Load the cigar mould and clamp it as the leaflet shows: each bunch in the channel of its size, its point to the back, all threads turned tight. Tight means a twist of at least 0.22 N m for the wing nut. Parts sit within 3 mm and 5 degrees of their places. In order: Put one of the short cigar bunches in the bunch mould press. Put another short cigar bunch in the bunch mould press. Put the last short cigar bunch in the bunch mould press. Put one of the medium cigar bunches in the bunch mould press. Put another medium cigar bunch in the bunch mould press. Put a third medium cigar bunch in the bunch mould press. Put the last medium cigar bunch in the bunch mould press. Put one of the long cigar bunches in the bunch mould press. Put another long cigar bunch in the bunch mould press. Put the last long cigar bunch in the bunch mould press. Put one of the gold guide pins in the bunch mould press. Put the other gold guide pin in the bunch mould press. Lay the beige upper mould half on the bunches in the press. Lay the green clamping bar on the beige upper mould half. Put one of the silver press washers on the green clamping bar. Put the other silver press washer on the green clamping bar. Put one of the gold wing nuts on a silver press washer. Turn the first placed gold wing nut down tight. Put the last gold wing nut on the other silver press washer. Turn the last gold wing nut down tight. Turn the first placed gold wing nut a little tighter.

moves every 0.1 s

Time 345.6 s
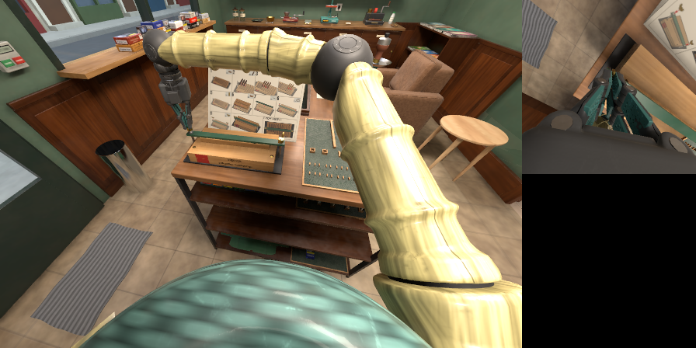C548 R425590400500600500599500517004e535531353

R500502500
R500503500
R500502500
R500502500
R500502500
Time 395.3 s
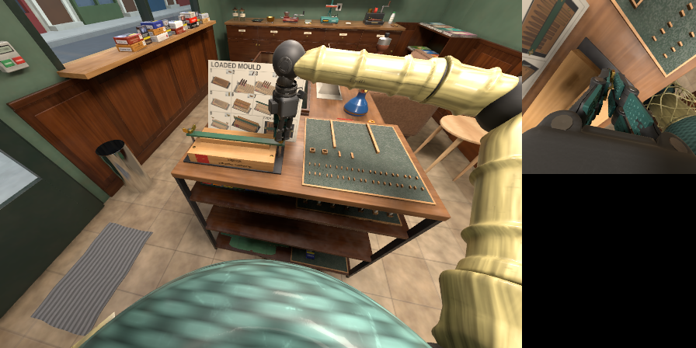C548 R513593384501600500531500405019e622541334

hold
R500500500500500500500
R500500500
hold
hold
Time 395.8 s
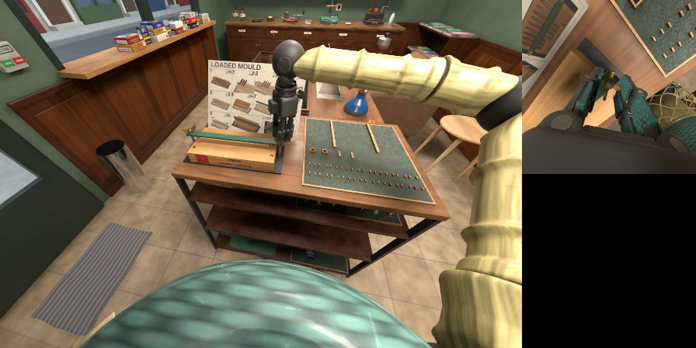C548 R513593384501600500531499405030e622541334

hold
R500495499
R499487497500500500530
R497471489e500489496
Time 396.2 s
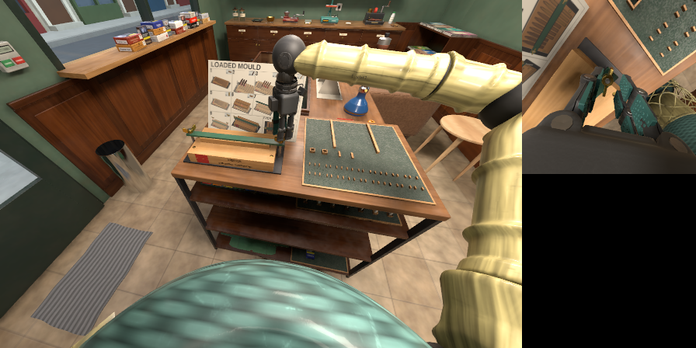C548 R513589382501600500531499405035e622539333

R496456480e500482493
R495449472
R494451469
R495466477
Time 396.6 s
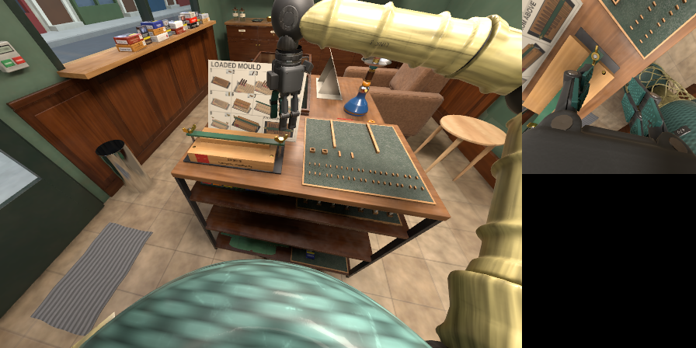C548 R511568371501600501531500405060e622529330

R498482488
R499494496
hold
R499500499
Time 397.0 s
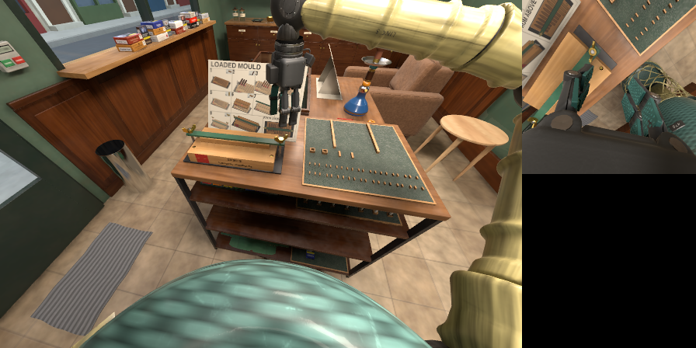C548 R510565369501600500531500405060e622526328

hold
R500500500
hold
hold
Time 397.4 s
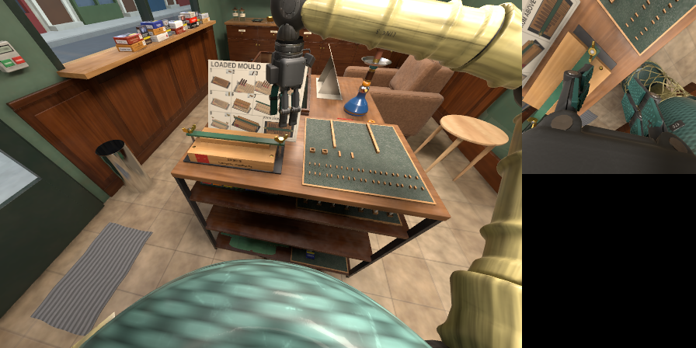C548 R511565369501600500531499405060e622526328

hold
hold
hold
hold
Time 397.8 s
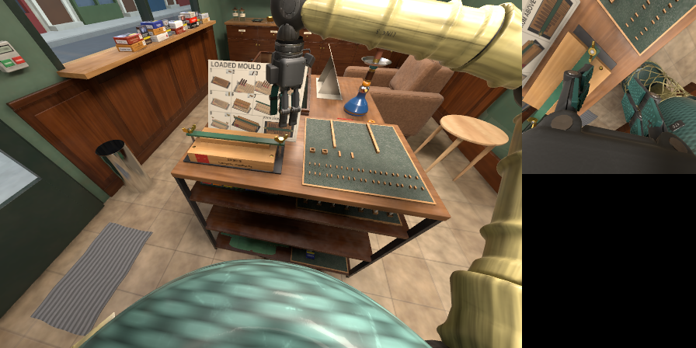C548 R511565369501600500531499405060e622526328

done
